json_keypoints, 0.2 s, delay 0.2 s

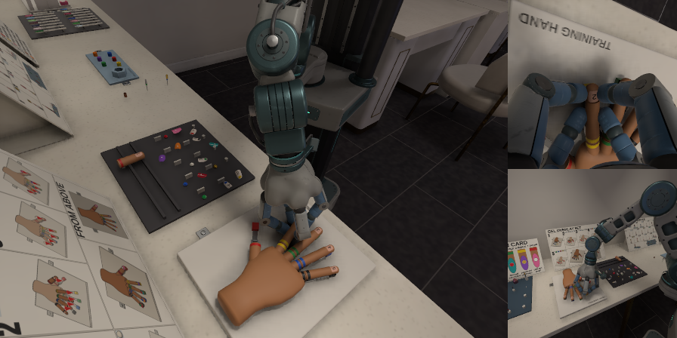R 525 278 33, -5 28 -96, 66 73 17, 22, tips 0 -20 155, 19 0 155, 0 21 155, -21 0 154. Base. Camera 860 379 510, -60 -38 -70, -61 79 9
{"arm": {"points": [531.4, 244.5, 148.1, 511.1, 262.5, 29.3, 538.6, 292.9, 36.6], "thumb": [0.0, -20.0, 154.9], "index": [19.4, 0.0, 155.0], "middle": [0.0, 20.7, 154.7], "ring": [-20.7, 0.0, 154.3]}, "base": [0.0, 0.0, 0.000]}

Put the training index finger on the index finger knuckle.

{"arm": {"points": [532.5, 244.8, 153.8, 509.9, 262.2, 35.6, 536.4, 291.1, 41.4], "thumb": [0.0, -21.0, 155.5], "index": [20.5, 0.0, 155.6], "middle": [0.0, 21.7, 155.2], "ring": [-21.9, 0.0, 154.9]}, "base": [0.3, 0.0, 0.000]}
